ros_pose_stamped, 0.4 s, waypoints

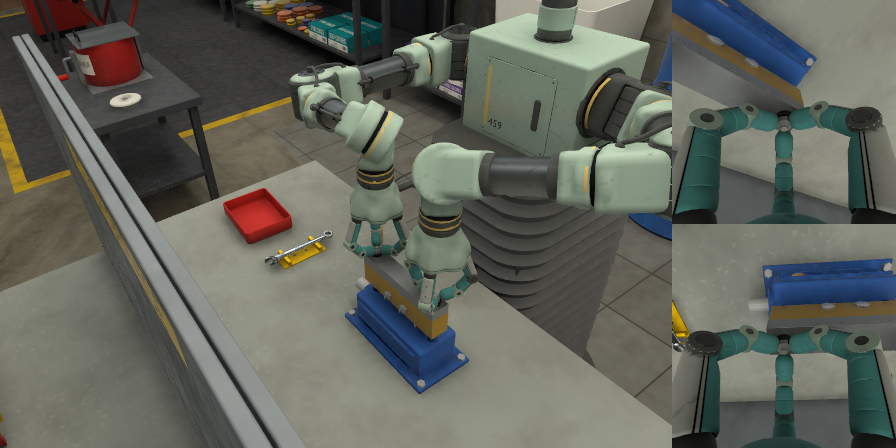R 468 34 162, 0 0 -100, 54 84 0, 13, tips 0 -14 132, 13 7 132, -12 7 132. L 467 185 162, 0 0 -100, -88 47 0, 13, tips 0 14 132, 11 -8 132, -13 -8 132. Base. Camera 893 621 777, -40 -69 -60, -83 55 -7
right_pose: {position: {x: 0.4675, y: 0.0338, z: 0.1623}, orientation: {x: 0.282, y: 0.959, z: -0.002, w: 0.001}}
right_gripper: {position: 0.0127}
right_thumb: {thumb_x: 0.0000, thumb_y: -0.0144, thumb_z: 0.1322}
right_index: {index_x: 0.0127, index_y: 0.0073, index_z: 0.1323}
right_middle: {middle_x: -0.0120, middle_y: 0.0075, middle_z: 0.1321}
left_pose: {position: {x: 0.4672, y: 0.1850, z: 0.1617}, orientation: {x: 0.517, y: -0.856, z: 0.001, w: 0.002}}
left_gripper: {position: 0.0132}
left_thumb: {thumb_x: 0.0000, thumb_y: 0.0145, thumb_z: 0.1323}
left_index: {index_x: 0.0112, index_y: -0.0085, index_z: 0.1324}
left_middle: {middle_x: -0.0133, middle_y: -0.0077, middle_z: 0.1322}
base: {forward: 0.0000, left: 0.0000, turn_left: 0.000}

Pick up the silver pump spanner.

right_pose: {position: {x: 0.4678, y: 0.0337, z: 0.1623}, orientation: {x: 0.282, y: 0.959, z: -0.002, w: 0.001}}
right_gripper: {position: 0.0327}
right_thumb: {thumb_x: 0.0000, thumb_y: -0.0244, thumb_z: 0.1322}
right_index: {index_x: 0.0217, index_y: 0.0123, index_z: 0.1323}
right_middle: {middle_x: -0.0210, middle_y: 0.0125, middle_z: 0.1321}
left_pose: {position: {x: 0.4673, y: 0.1846, z: 0.1619}, orientation: {x: 0.517, y: -0.856, z: 0.001, w: 0.001}}
left_gripper: {position: 0.0260}
left_thumb: {thumb_x: 0.0000, thumb_y: 0.0213, thumb_z: 0.1322}
left_index: {index_x: 0.0178, index_y: -0.0117, index_z: 0.1324}
left_middle: {middle_x: -0.0179, middle_y: -0.0104, middle_z: 0.1322}
base: {forward: 0.0001, left: 0.0001, turn_left: 0.000}
